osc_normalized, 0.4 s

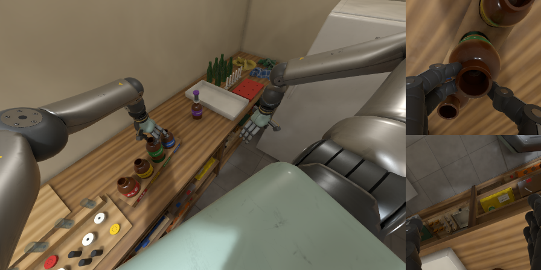R 361 -503 1097, 0 -1 -100, 0 100 -1, 126, tips 0 -75 145, 23 74 147, 0 74 147, -23 74 147. L 625 -38 1065, 0 0 -100, 56 83 0, 28, tips 0 23 144, 23 -22 146, 0 -22 146, -23 -78 145. Base. Camera 121 -43 1652, 52 -32 -79, -52 -85 0

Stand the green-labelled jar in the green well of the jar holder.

[0.000, 0.000, 0.000, 0.000, 0.000, 0.000, -1.00, 0.000, 0.000, 0.000, 0.000, 0.000, 0.000, 0.000, 0.000, 0.000, 0.000, 0.000, 0.000, -0.004, -0.006, -0.023, 0.000, 0.000, 0.000, 0.79, 0.000, 0.000, 0.000, 0.000, 0.000, 0.000, 0.000, 0.000, 0.000, 0.000, 0.000, 0.000, 0.000, 0.000, 0.000]
